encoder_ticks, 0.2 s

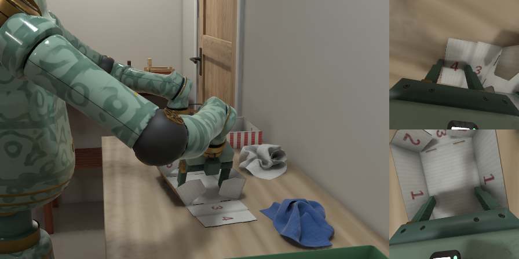R joints 56 26 -73 89 94 -79 -16, 445 -31 17, -3 42 -91, 100 7 0, 94. L joints 53 38 -69 99 92 -105 92, 434 181 13, 1 -3 -100, 5 -100 3, 53. Torso joints 390. Base. Camera 144 -1097 443, 25 94 -25, 97 -25 1
2687,2341,1212,3061,3114,1144,1871,94,2654,2479,1260,3179,3091,852,3097,53,390,0,0,2048

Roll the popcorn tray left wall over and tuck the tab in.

2679,2332,1210,3044,3105,1154,1859,94,2651,2469,1262,3173,3088,862,3091,53,389,0,0,2048
